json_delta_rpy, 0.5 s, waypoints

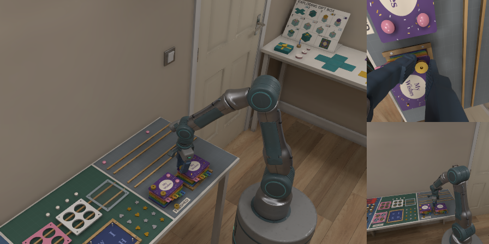R 462 -42 880, 10 -10 -99, 67 -73 14, 23. Base. Camera 90 1227 2148, 22 -76 -61, -95 -31 4

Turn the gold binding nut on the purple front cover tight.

{"arm": {"position": {"x": -3.7, "y": -2.7, "z": -0.2}, "rotation": {"roll": 0.0, "pitch": 0.1, "yaw": -24.8}, "grip": 0.33}, "base": {"forward": 0.0, "left": -0.2, "turn_left": 0.0}}
